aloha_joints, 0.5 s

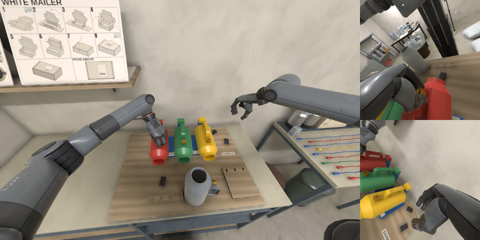R joints 63 97 -65 112 96 -44 7, 591 -345 335, 0 0 -100, 91 42 0, 32, tips 17 23 124, 26 71 124, 6 71 125, -13 40 67. L joints 61 34 -52 73 104 -96 -92, 558 77 194, 0 0 -100, 75 66 0, 16, tips 18 -31 123, 25 -62 124, 6 -65 124, -13 -40 61. Torso joints 780. Base. Head -5 41. Camera 135 -7 723, 75 -6 -66, -9 -100 0
[1.065, 0.592, -0.912, 1.266, 1.811, -1.678, -1.602, 0.17, 0.018, -0.031, 0.123, 0.025, -0.062, 0.124, 0.006, -0.065, 0.124, -0.013, -0.040, 0.061, 1.091, 1.689, -1.133, 1.948, 1.672, -0.774, 0.120, 0.33, 0.017, 0.023, 0.124, 0.026, 0.071, 0.124, 0.006, 0.071, 0.125, -0.013, 0.040, 0.067, 0.780, 0.000, 0.000, 0.000, -0.086, 0.721]

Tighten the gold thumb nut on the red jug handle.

[0.948, 0.740, -0.876, 1.509, 1.760, -1.392, -1.165, 0.24, 0.018, -0.028, 0.123, 0.025, -0.067, 0.124, 0.006, -0.069, 0.125, -0.013, -0.040, 0.062, 1.092, 1.691, -1.132, 1.948, 1.675, -0.774, 0.118, 0.33, 0.018, 0.022, 0.123, 0.026, 0.071, 0.124, 0.006, 0.071, 0.125, -0.013, 0.040, 0.067, 0.780, 0.000, 0.000, -0.001, -0.085, 0.721]
